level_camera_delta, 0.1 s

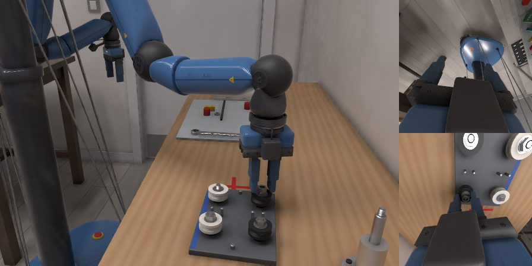R 128 365 603, 0 100 0, -100 0 -7, 26. L -360 340 1441, 0 100 0, 58 0 -81, 94. Base. Camera 427, 0 38 92, 100 0 0

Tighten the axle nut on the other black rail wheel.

R500500500500442500500 B500500500
